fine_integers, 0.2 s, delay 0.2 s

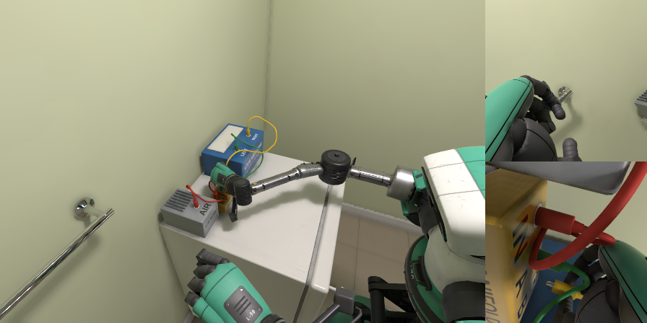R 758 -217 928, 10 -89 -45, 99 7 9, 2, tips 17 35 106, 18 57 108, 6 46 62, -10 43 56, -22 42 51. L 579 264 1142, 59 -27 -76, -69 32 -65, 14, tips 17 -27 107, 17 -67 108, 6 -43 74, -10 -41 66, -21 -39 60. Base. Camera 463 426 1553, 26 -73 -63, -95 -33 -1
75771,-21669,92768,15069,15259,-8340,154,1667,3499,10594,1840,5741,10781,631,4566,6223,-994,4277,5556,-2180,4165,5073,57853,26397,114220,-14288,22235,-8200,1373,1743,-2651,10677,1731,-6728,10769,603,-4320,7406,-1004,-4051,6583,-2143,-3929,5958,0,0,0

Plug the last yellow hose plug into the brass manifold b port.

75645,-21663,92799,14901,15232,-8419,27,2144,6076,8792,2469,3228,8865,642,4455,6288,-1043,4229,5565,-2139,4165,5068,57865,26369,114236,-14285,22238,-8200,1404,1707,-2576,10637,1731,-6702,10766,576,-4344,7434,-1006,-4055,6599,-2082,-3933,5891,9,-6,-3
